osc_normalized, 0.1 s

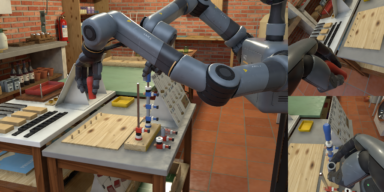R 527 -65 332, 55 -16 -82, -50 -85 -17, 4, tips 17 31 123, 25 60 125, 6 44 67, -13 41 59. L 701 207 341, 0 1 -100, -55 83 0, 15, tips 17 -32 123, 25 -63 124, 6 -65 124, -14 -59 121. Base. Camera 520 1105 586, 2 -96 -29, -100 -2 0

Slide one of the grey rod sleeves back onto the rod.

[0.004, -0.005, -0.002, 0.000, 0.000, 0.000, 1.00, 0.000, 0.000, 0.000, 0.000, 0.000, 0.000, 0.000, 0.000, 0.000, 0.000, 0.000, 0.000, 0.000, 0.000, 0.000, 0.000, 0.000, 0.000, 1.00, 0.000, 0.000, 0.000, 0.000, 0.000, 0.000, 0.000, 0.000, 0.000, 0.000, 0.000, 0.000, 0.000, 0.000, 0.000]
